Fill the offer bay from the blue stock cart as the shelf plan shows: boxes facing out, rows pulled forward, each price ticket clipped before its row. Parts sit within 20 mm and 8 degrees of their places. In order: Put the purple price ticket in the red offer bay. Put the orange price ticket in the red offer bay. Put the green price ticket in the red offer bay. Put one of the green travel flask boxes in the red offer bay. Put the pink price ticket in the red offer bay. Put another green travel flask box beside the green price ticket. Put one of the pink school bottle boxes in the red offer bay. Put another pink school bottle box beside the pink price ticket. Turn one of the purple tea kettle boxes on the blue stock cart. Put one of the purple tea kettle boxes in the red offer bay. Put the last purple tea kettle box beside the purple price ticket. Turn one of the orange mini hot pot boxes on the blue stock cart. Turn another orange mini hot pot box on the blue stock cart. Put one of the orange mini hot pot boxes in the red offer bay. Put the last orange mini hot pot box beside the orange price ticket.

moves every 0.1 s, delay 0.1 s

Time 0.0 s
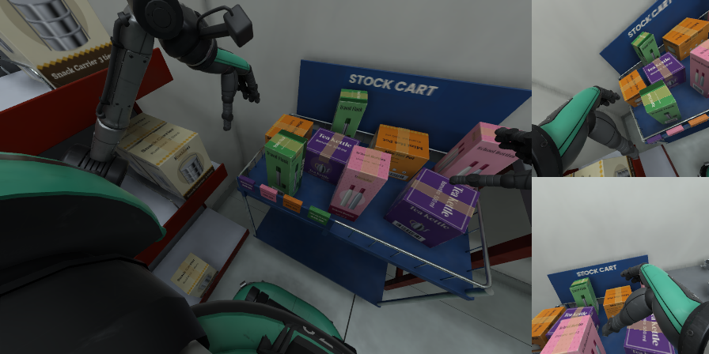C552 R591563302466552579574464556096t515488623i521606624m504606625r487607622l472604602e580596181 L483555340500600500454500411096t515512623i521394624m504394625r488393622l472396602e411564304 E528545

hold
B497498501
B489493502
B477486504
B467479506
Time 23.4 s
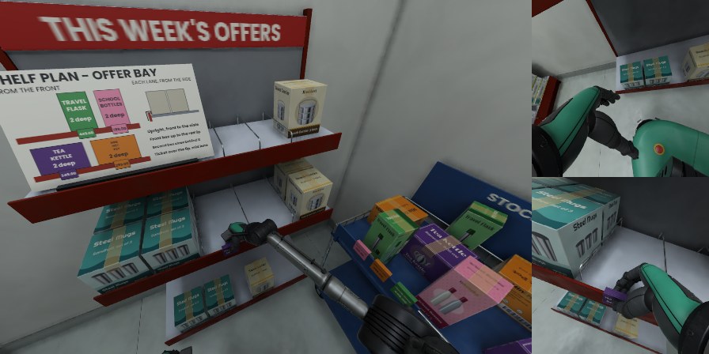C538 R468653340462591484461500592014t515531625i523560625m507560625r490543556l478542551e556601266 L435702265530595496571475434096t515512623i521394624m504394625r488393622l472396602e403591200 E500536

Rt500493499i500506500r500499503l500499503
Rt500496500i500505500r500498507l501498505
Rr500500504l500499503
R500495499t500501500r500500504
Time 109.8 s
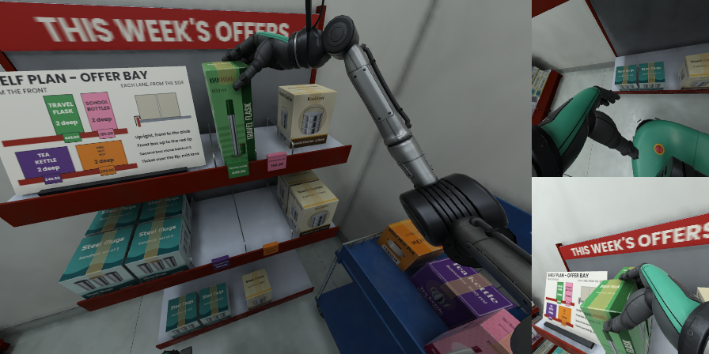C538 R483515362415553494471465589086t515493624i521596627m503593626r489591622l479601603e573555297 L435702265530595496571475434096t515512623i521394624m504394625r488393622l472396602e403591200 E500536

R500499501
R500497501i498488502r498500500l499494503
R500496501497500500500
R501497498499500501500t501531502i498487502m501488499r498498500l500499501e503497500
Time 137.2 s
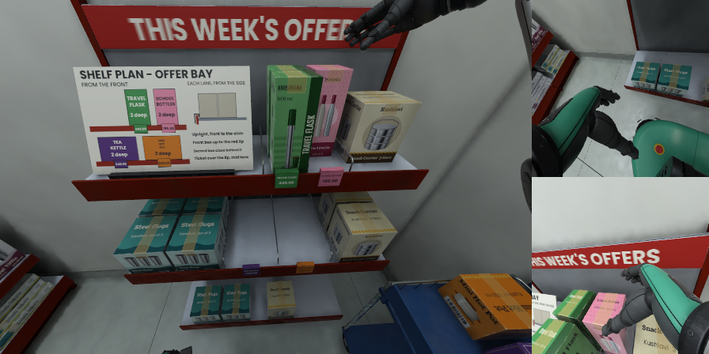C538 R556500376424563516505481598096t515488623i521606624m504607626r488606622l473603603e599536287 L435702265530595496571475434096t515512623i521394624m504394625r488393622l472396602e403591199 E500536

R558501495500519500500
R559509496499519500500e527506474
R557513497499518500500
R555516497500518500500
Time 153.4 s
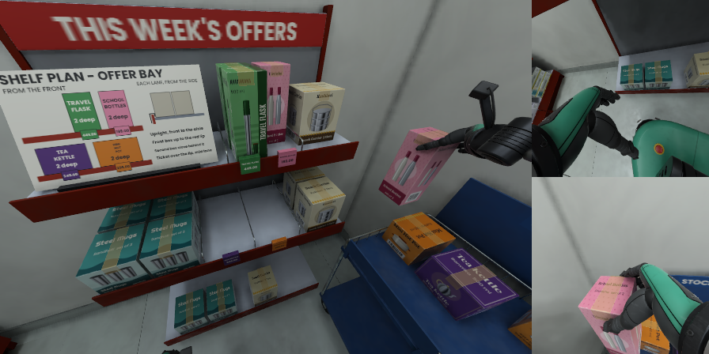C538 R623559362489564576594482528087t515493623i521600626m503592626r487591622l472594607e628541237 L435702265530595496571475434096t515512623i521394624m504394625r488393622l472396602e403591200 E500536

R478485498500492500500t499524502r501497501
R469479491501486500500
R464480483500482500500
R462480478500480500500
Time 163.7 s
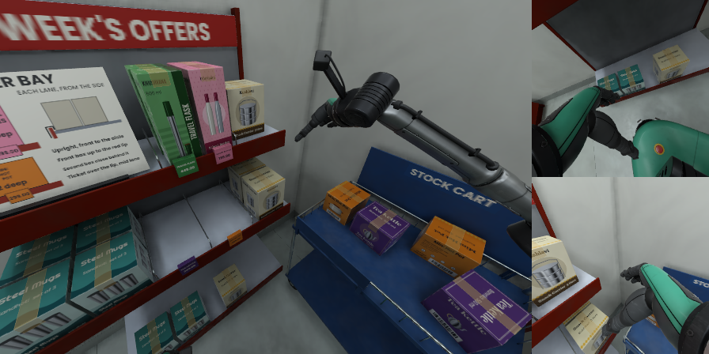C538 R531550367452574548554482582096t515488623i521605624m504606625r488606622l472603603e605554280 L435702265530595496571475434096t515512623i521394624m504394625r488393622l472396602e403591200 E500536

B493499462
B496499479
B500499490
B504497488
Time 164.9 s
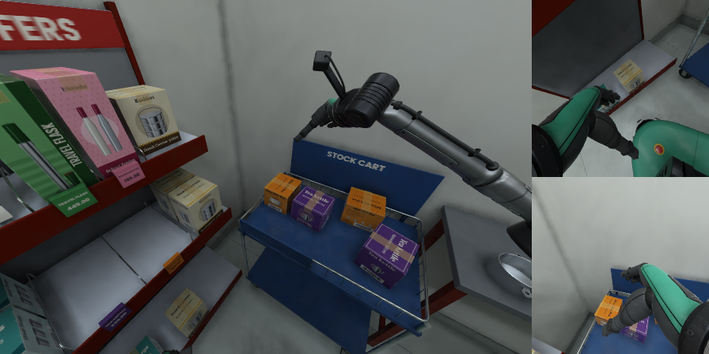C538 R531550367453574548554482582096t515488623i521605624m504606625r488606622l472603603e605554280 L435702265530595496571475434096t515512623i521394624m504394625r488393622l472396602e403591200 E500536

B523479416
B522479418
B521481422
B520483428
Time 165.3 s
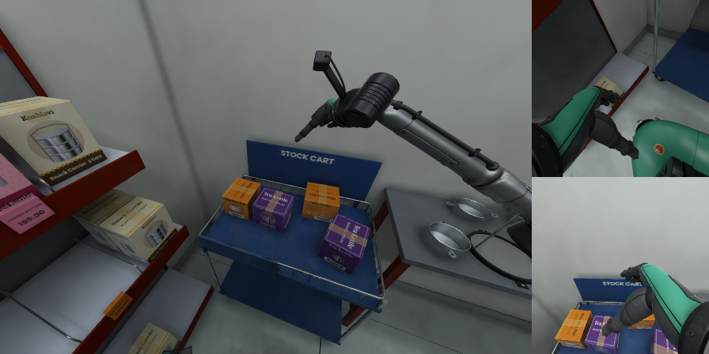C538 R531550367452574547554482582096t515488623i521605624m504606625r488606622l472603603e605554280 L435702264530595496571475434096t515512623i521394624m504394625r488393622l472396602e403591199 E500536

B518484437
B515487447
B511490458
B508493471
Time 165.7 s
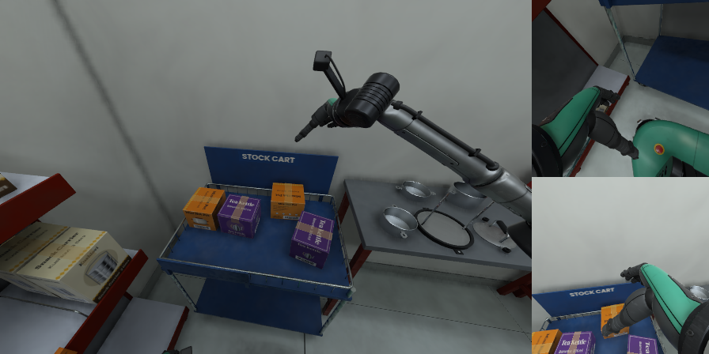C538 R531550367452574547554483582096t515488623i521605624m504606625r488606622l472603603e605554280 L435702264530595496571475434096t515512623i521394624m504394625r488393622l472396602e403591199 E500536

B504496484
hold
hold
hold
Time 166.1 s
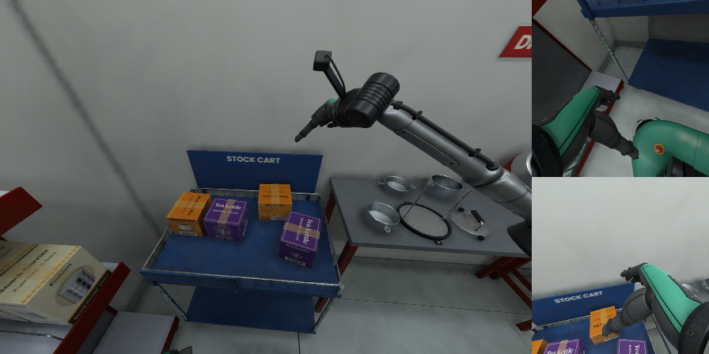C538 R531550367452574547554483582096t515488623i521605624m504606625r488606622l472603603e604554280 L435702265530595496571475434096t515512623i521394624m504394625r488393622l472396602e403591199 E500536

hold
hold
R501512499499505500500t500496498i500504498m500504498r500504498l500506496
R501525498498510499500t500491495i500510495m500509495r500509495l501506496
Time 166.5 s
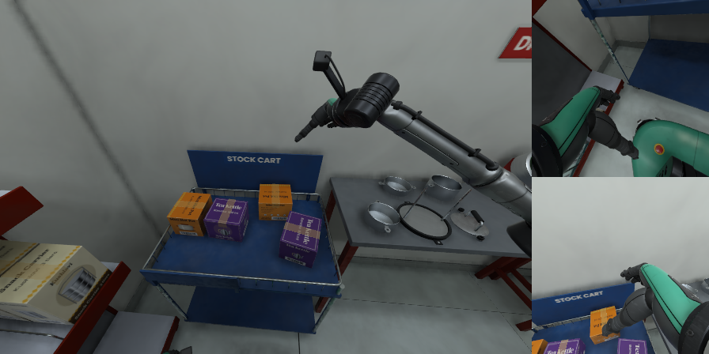C538 R531550367452574547554482582096t515488623i521605624m504606625r488606622l472603603e605554280 L435702265530595496571475434096t515512623i521394624m504394625r488393622l472396602e403591200 E500536

R501539498497515499500t500487493i500515491m500512493r500513492l500510492
R501546500496518499500t500484490i500521487m500513491r500514491l499513490
R501553503495519499500t497484488i500517485m500512490r500514489l497515486e483518507
R502555506496520500500t499489491i500510490m500511491e480518508
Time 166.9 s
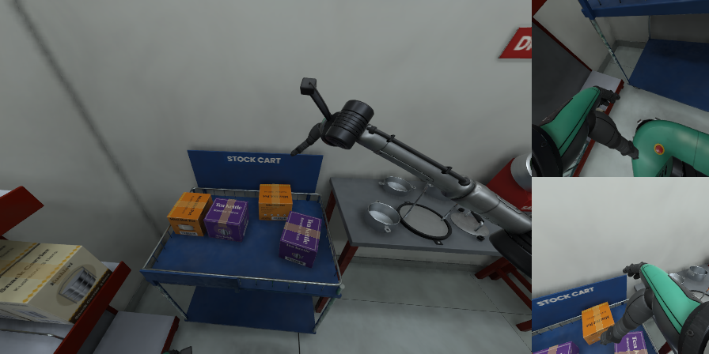C538 R532563367462576553568485571096t515475616i521619617m504618618r488619614l473612597e601559281 L435702265530595496571475434096t515512623i521394624m504394625r488393622l472396602e403591200 E500536

R502556508496520500500t500495495i500505495m500509494r500508493e477519508
R501557509496520500500t501498497m500505496l499504495e473521508
R500556511496519500500t501499498e470520508
R500556511496519501500e468519508
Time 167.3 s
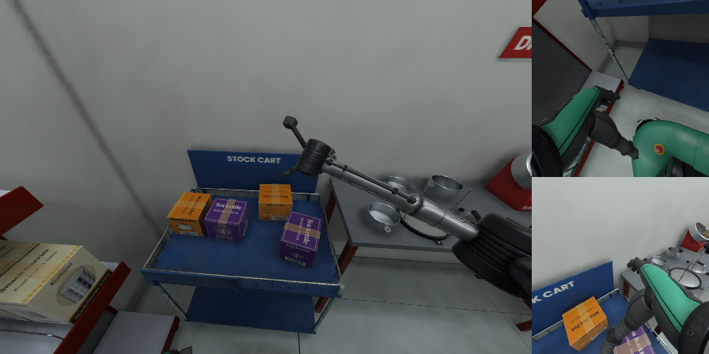C538 R533586370477579556585488551096t515464607i521630607m504630609r488630605l470624585e592567284 L435702265530595496571475434096t515512623i521394624m504394625r488393622l472396602e403591200 E500536

R501555509495520501500e467518507
R501553507496520501500e465517505
R501550504496520501500e465515503
R501547501496519502500e466513502
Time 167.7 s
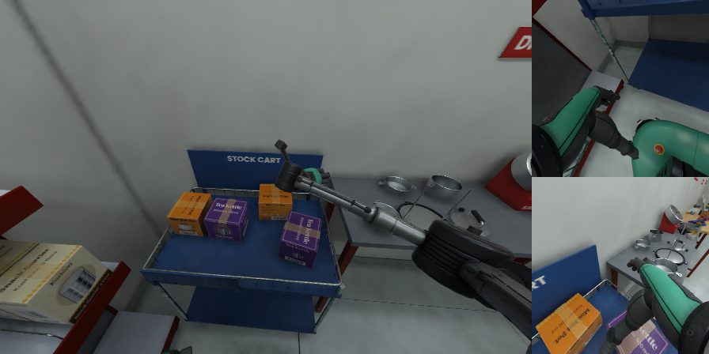C538 R534608374491583556596492527096t515464606i521630607m504630608r488631604l469625583e579574287 L435702265530595496571475434096t515512623i521394624m504394625r488393622l472396602e403591199 E500536

R502544496496519502500e468513500
R503541492497519502500e470511499
R503537486497520502500
R504532482497520503500
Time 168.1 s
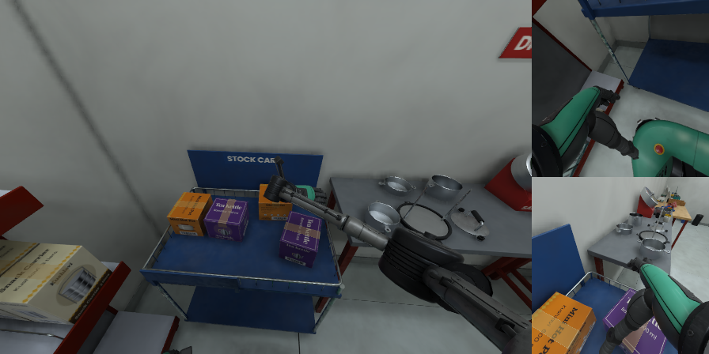C538 R535626373503585552600495501096t515464606i521630607m504630608r488631604l469625583e566579287 L435702265530595496571475434096t515512623i521394624m504394625r488393622l472396602e403591200 E500536

R504528478497519503500
R505525476497518503500
R503519478498514503500
R502512484498510502500
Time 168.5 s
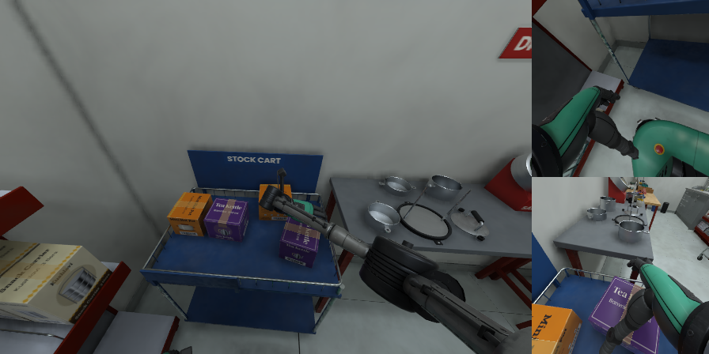C538 R538638364514587547597499474096t515464606i521630607m504630608r488631604l469625583e559583285 L435702265530595496571475434096t515512623i521394624m504394625r488393622l472396602e403591200 E500536

R501505491499505501500
R501502497
hold
hold
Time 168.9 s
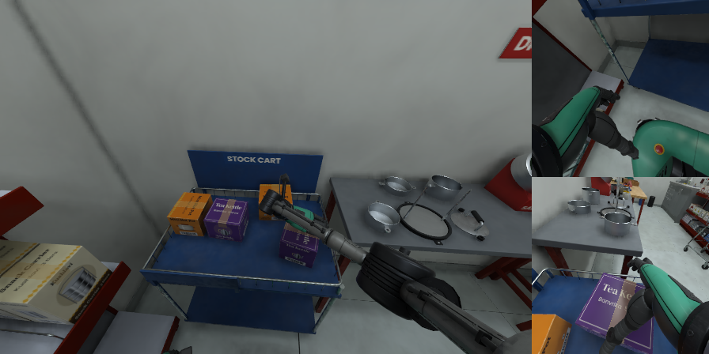C538 R538642360516588544594500465096t515464606i521630607m504630608r488631604l469625583e558585284 L435702265530595496571475434096t515512623i521394624m504394625r488393622l472396602e403591200 E500536

hold
R500499500
hold
R501499500
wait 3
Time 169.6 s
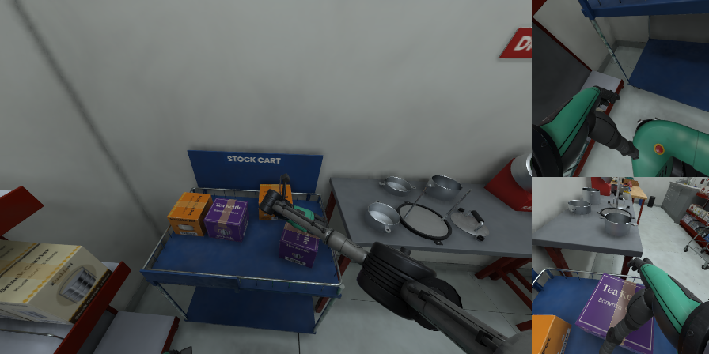C538 R539641360516588544594500466096t515464606i521630607m504630608r488631604l469625583e558585284 L435702265530595496571475434096t515512623i521394624m504394625r488393622l472396602e403591200 E500536

R500508499
R501516498
R502522496
R502522497
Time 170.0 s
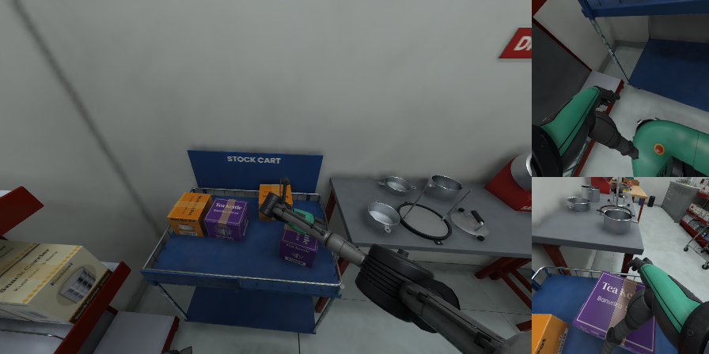C538 R539646360516588544594500466096t515464606i521630607m504630608r488631604l469625583e557586283 L435702265530595496571475434096t515512623i521394624m504394625r488393622l472396602e403591200 E500536

R501520498
R501518498
R501515498
R500512499
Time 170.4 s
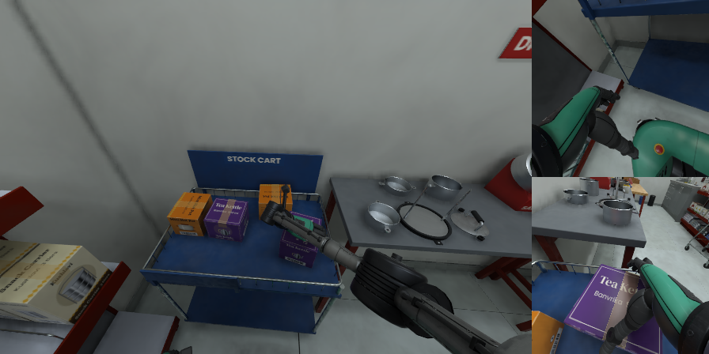C538 R539654359516588544594500466096t515464606i521630607m504630608r488631604l469625583e555588282 L435702265530595496571475434096t515512623i521394624m504394625r488393622l472396602e403591200 E500536

R499506500
hold
Rl500499501
Rt498501501
hold
Rt498505506i500493505m500495505r500495505l501495506
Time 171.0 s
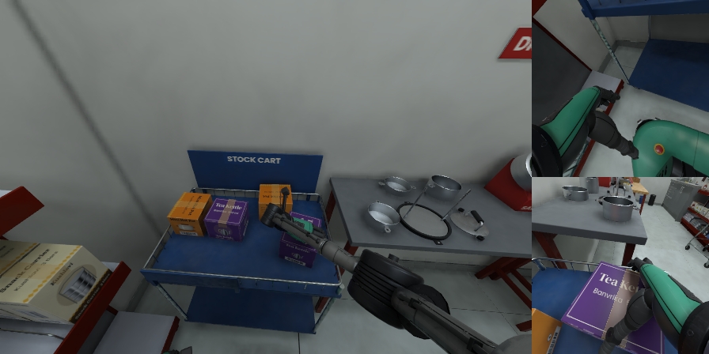C538 R539655359516588544594500466096t516463606i521630607m504630608r488631604l469625583e553588282 L435702265530595496571475434096t515512623i521394624m504394625r488393622l472396602e403591200 E500536

Rl502495506
Rt498505505i500494505r500495505l502495506
Rt498501500i500496504m500495504r500494505l501495506
Rt498500499i500496504m500495504r500494505l500499502
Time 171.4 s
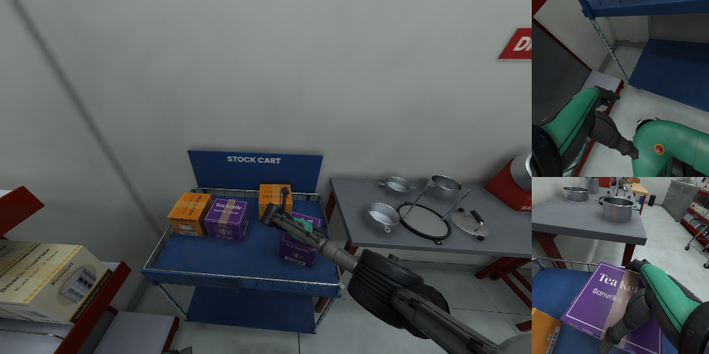C538 R539655359516589544594500466096t517465609i521623612m504625613r488626609l470623586e553588282 L435702265530595497571475434096t515512623i521394624m504394625r488393622l472396602e403591200 E500536

Ri500494504m500495504r500493505
Ri500493505m500495504r500499500
Ri500498501m500495504
R500503501501500500500m500495503
Rt498506504i500493503m500499500r499498501
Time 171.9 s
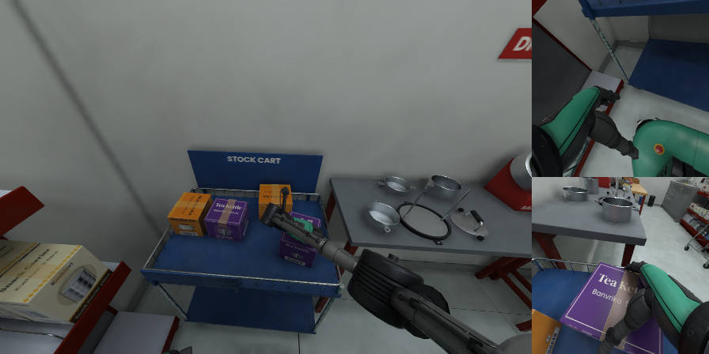C538 R539655359516588544594500466096t517464607i521620616m504619619r488623612l470623586e553588282 L435702265530595497571475434096t515512623i521394624m504394625r488393622l472396602e403591200 E500536

R500504501501498500500
R500505501500493500500
R500506502500488500500r500499501e518504497
R500506502501483500500m500498500l500499502e524505496
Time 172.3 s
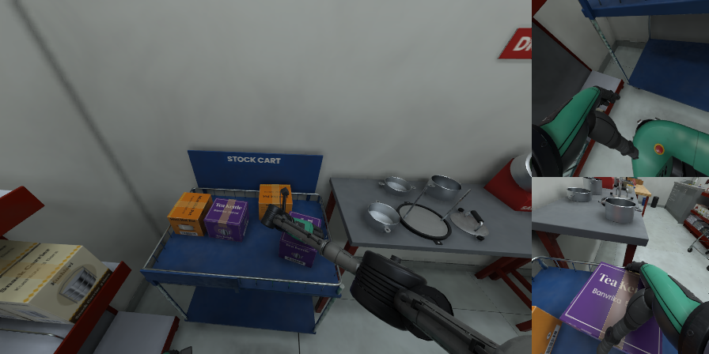C538 R539655359514588544596500471096t520464607i521620616m504619618r487621612l470623586e555588281 L435702265530595497571475434096t515512623i521394624m504394625r488393622l472396602e403591200 E500536

R500505501501481499500
R499505500500480499500t495507504r500498501
R499505499500480499500t494508505i501492503m500498500
R499505499499480499500
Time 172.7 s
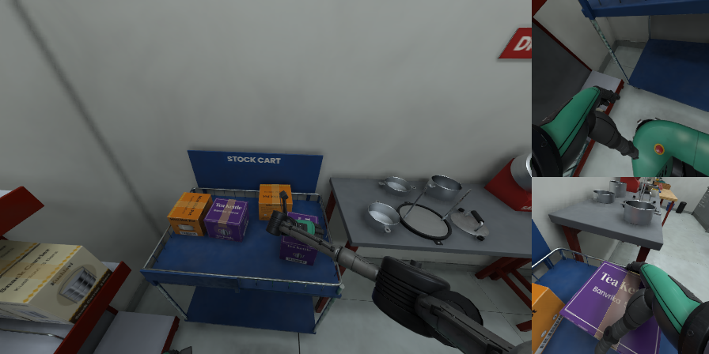C538 R538656359503588547600500493096t522464607i520620616m504618618r487620613l471622587e564590279 L435702265530595496571475434096t515512623i521394624m504394625r488393622l472396602e403591200 E500536

R500504499500479499500t494509506i500491504m500498501l500501499
R500504499500479498500t494510507m500498501r500499501
R500504499500479498500
R500505499499480498500t494511507i501490505m500497501r500499501l500499501e523495496
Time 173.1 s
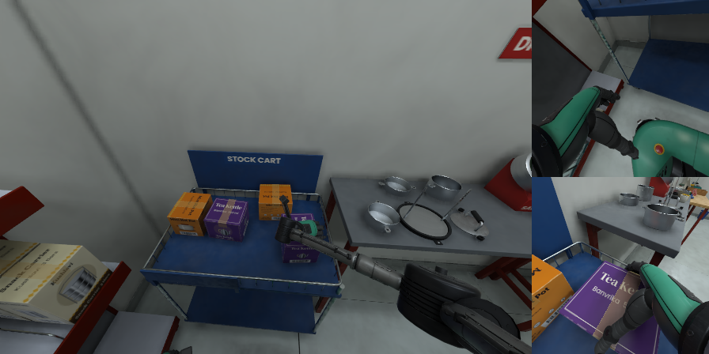C538 R537655359490588547598501519096t523465609i520619616m504617618r487619614l470623586e574590276 L435702265530595496571475434096t515512623i521394624m504394625r488393622l472396602e403591200 E500536

R501505498500480498500t493509505i501491504m500498500r500498501
R501505499500480498500t492505502i501494503m501500500
R501505499500479498500
R501504499500479498500
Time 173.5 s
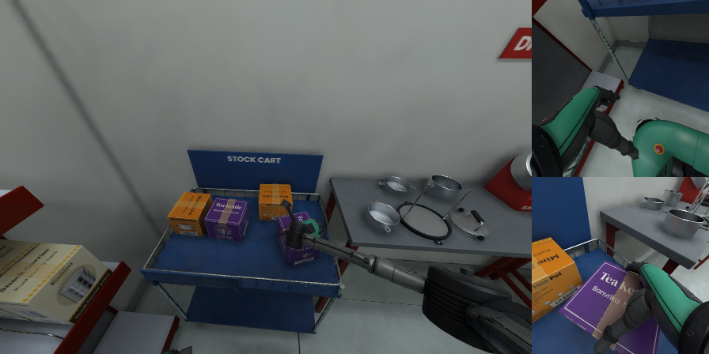C538 R536655359479588543590501543096t523465608i520619616m504617618r488617615l470622588e583588275 L435702265530595496571475434096t515512623i521394624m504394625r488393622l472396602e403591200 E500536

R501504499500479498500t493507505i501493503m500499500l500501499
R501504499500480498500t493508506i501493504
R501504499501480498500t493509506i501492504m500498501e517490497
R501505499501480498500t493510506
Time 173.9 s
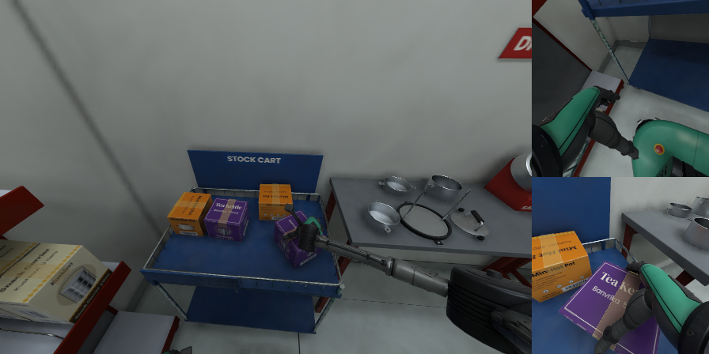C538 R536655359469588536576501564096t523465608i520619616m504617618r487617615l470623586e590585273 L435702265530595496571475434096t515512623i521394624m504394625r488393622l472396602e403591200 E500536

R502505499501479498500t493511507i501490505m500497502l500499501
R502505499501479498500
R502504499501480498500t493513508i501489505m500497501r500499501
R501505499501482498500t492510506i501490505
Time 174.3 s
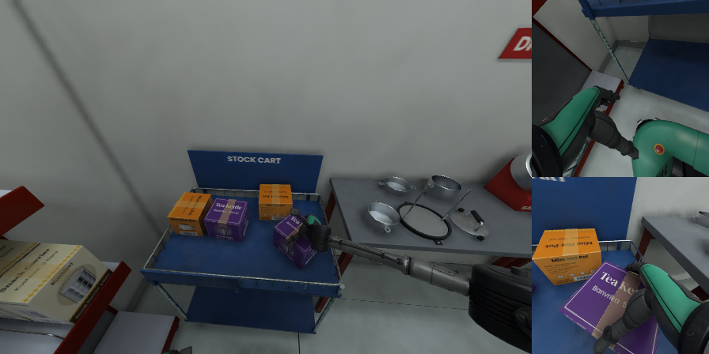C538 R535655359460588527557501582096t524466609i520620616m504617619r487617615l470622587e596581272 L435702265530595496571475434096t515512623i521394624m504394625r488393622l472396602e403591200 E500536

R502505499501487498500t492506503i501493503m500499500l500501499
hold
hold
hold
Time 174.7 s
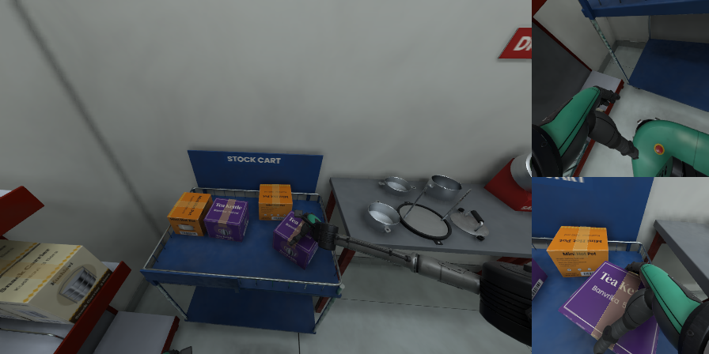C538 R535655358458588522547501588096t523465608i520619616m504617619r488616616l470623586e599579272 L435702265530595496571475434096t515512623i521394624m504394625r488393622l472396602e403591200 E500536

Rt492508505i501492503r500499501l500499501
R500500500500500500500t492509506i501492504m500498501
hold
Rt493510506i501491504r500497501
R501502500t495508505i501493503m500499500l500501499
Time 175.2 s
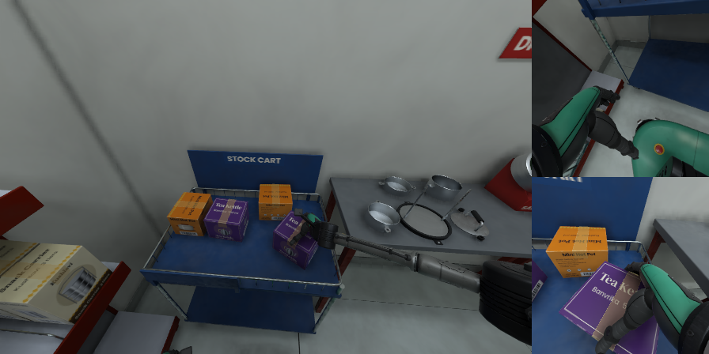C538 R535655358457588521548502588096t521466609i520618617m504616619r488616617l470622587e599578272 L435702265530595496571475434096t515512623i521394624m504394625r488393622l472396602e403591200 E500536

R500500500500500500500t495506504i501494503r500498501
Rr500501500
hold
Rt497505503r500499500
R500500500500500500500
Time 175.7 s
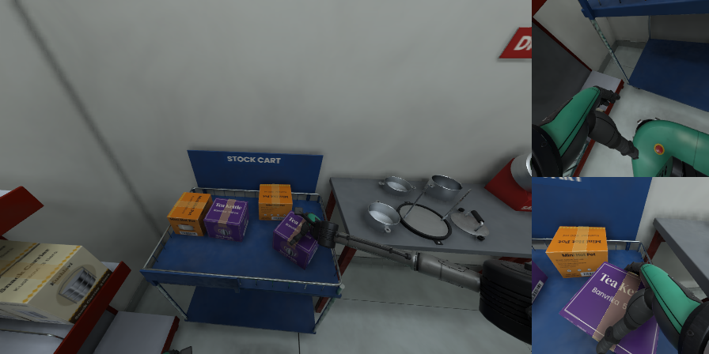C538 R535655358457588520548503588096t519466609i520618617m504616619r488616617l470623586e599578272 L435702265530595496571475434096t515512623i521394624m504394625r488393622l472396602e403591200 E500536

hold
hold
Rt496506503l500499501
Rt496507505i500493503
Rt497506504i501495502r500501499
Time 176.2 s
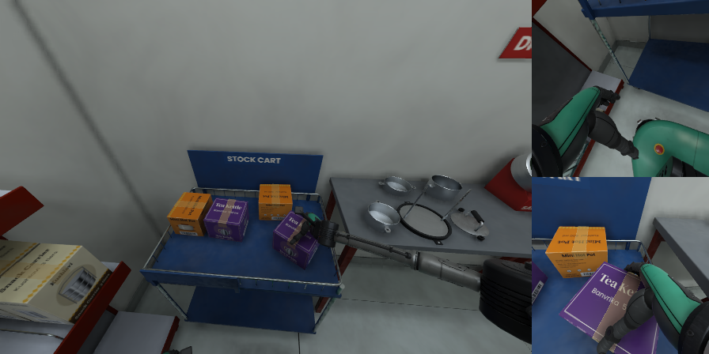C538 R535654358456588520548504587096t519467609i520617618m504616619r488614617l470622587e599578272 L435702265530595496571475434096t515512623i521394624m504394625r488393622l472396602e403591200 E500536

Rt497503501i501502498m500506496r500507495l500502498
Rt496495495i501510492m500512491r500510493l499503496
Rt495491492m500513490r500514490l499503496
Rt495491491i500510491m500509493r500511491
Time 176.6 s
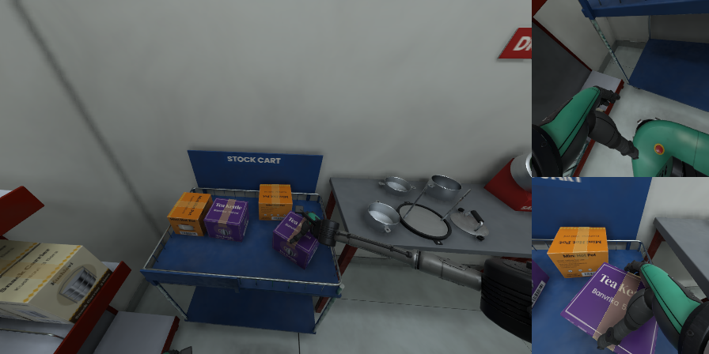C538 R535654359456588519548505588096t519469612i521622613m504624613r488622612l470623585e599578272 L435702265530595496571475434096t515512623i521394624m504394625r488393622l472396602e403591200 E500536

Rt496497495i500506495
Rt497499497
hold
Rt499499499
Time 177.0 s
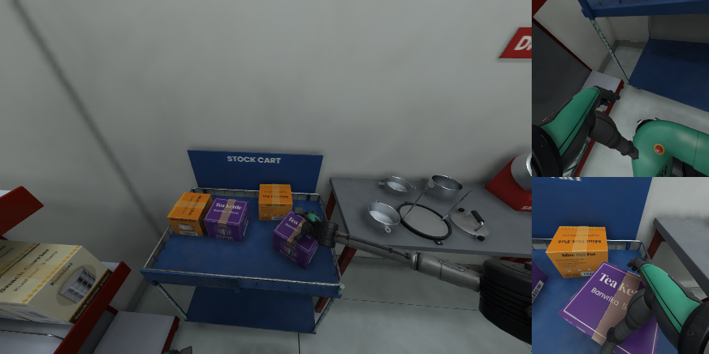C538 R535655358456588520548504588096t514463605i521630607m504630608r487631604l470623586e599578272 L435702265530595496571475434096t515512623i521394624m504394625r488393622l472396602e403591200 E500536

hold
hold
Rt499500500
Rt500500501
hold
R500501500
hold
Rt498501501
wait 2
R501497500t499501500
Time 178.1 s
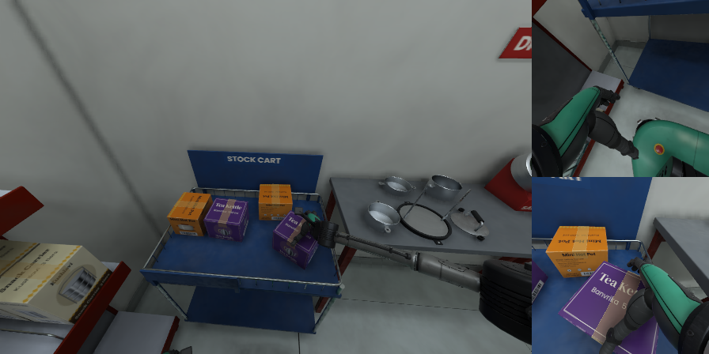C538 R535655358456588520548504588096t515463606i521630607m504630608r487631604l470624585e599578272 L435702265530595496571475434096t515512623i521394624m504394625r488393622l472396602e403591200 E500536

R502491499
R502480499
R502469500t501500500
R502462505501504499500
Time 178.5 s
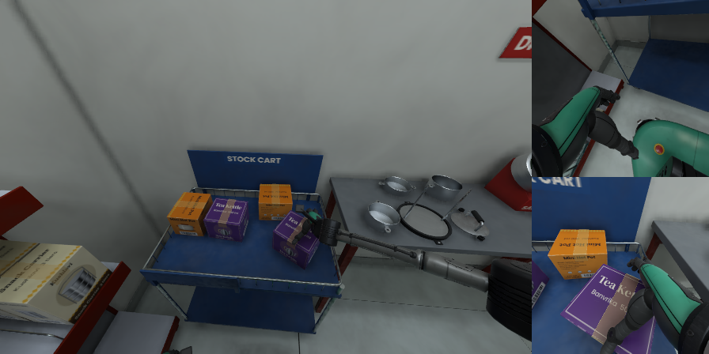C538 R535650358457588520548504588096t514464606i521630607m504630608r487631604l470624585e601577271 L435702265530595496571475434096t515512623i521394624m504394625r488393622l472396602e403591199 E500536

R504462511501508499500e503488507
R506475524501512499500e492493513
R510489535501513499500e483499517
R508497534501510499500e481502516
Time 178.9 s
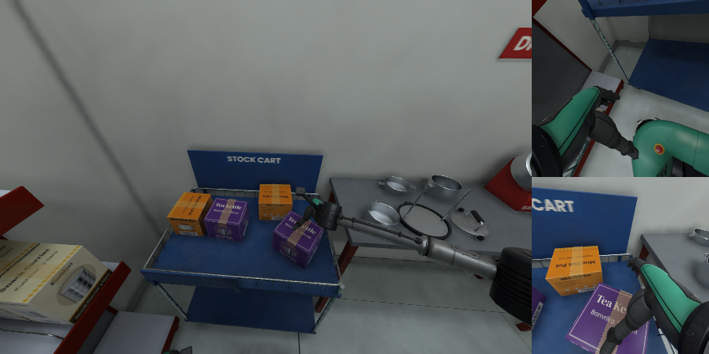C538 R538638365461588527558502581096t515464606i521630607m504630608r487631604l470624585e602572274 L435702265530595496571475434096t515512623i521394624m504394625r488393622l472396602e403591200 E500536

R506497524501507499500
R503496512501504499500
R501498504
hold
